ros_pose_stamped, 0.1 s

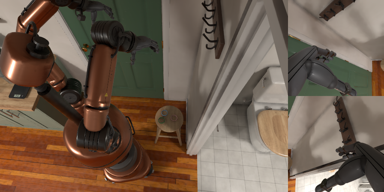R 339 -130 1763, 0 0 -100, 100 0 0, 81, tips 13 -10 103, 18 89 104, 3 90 105, -11 90 102. L 331 149 1749, 0 0 -100, -100 0 0, 81, tips 13 10 103, 18 -89 104, 3 -89 105, -11 -90 102. Camera 96 -536 2317, 22 43 -88, 78 -62 -10
right_pose: {position: {x: 0.3391, y: -0.1303, z: 1.7630}, orientation: {x: -0.707, y: -0.707, z: 0.000, w: 0.000}}
right_gripper: {position: 0.0806}
right_thumb: {thumb_x: 0.0125, thumb_y: -0.0103, thumb_z: 0.1033}
right_index: {index_x: 0.0178, index_y: 0.0890, index_z: 0.1043}
right_middle: {middle_x: 0.0033, middle_y: 0.0896, middle_z: 0.1053}
right_ring: {ring_x: -0.0106, ring_y: 0.0899, ring_z: 0.1022}
left_pose: {position: {x: 0.3310, y: 0.1490, z: 1.7486}, orientation: {x: 0.707, y: -0.707, z: 0.000, w: 0.000}}
left_gripper: {position: 0.0806}
left_thumb: {thumb_x: 0.0126, thumb_y: 0.0103, thumb_z: 0.1033}
left_index: {index_x: 0.0178, index_y: -0.0890, index_z: 0.1043}
left_middle: {middle_x: 0.0034, middle_y: -0.0895, middle_z: 0.1053}
left_ring: {ring_x: -0.0106, ring_y: -0.0901, ring_z: 0.1021}

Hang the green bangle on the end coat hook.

right_pose: {position: {x: 0.3388, y: -0.1312, z: 1.7437}, orientation: {x: -0.707, y: -0.707, z: 0.000, w: 0.000}}
left_pose: {position: {x: 0.3311, y: 0.1490, z: 1.7293}, orientation: {x: 0.707, y: -0.707, z: 0.000, w: 0.000}}
